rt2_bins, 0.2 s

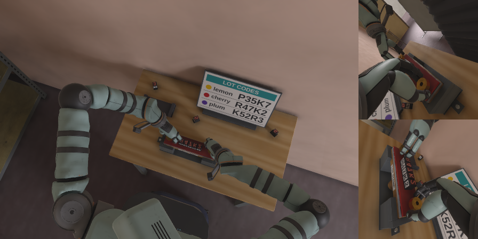R 385 -82 961, 0 0 -100, 73 69 0, 32, tips 12 17 104, 20 62 105, 6 61 105. L 389 90 963, 0 1 -100, 20 98 1, 32, tips 13 -17 104, 20 -61 105, 5 -62 105. Base. Camera 101 -63 2256, 27 10 -96, 32 -95 -1

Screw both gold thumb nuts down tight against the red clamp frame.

0 128 128 127 128 128 201 151 128 128 128 128 128 128 128 128 128 128 128 128 127 128 202 151 128 128 128 128 128 128 129 128 128 128 128 128
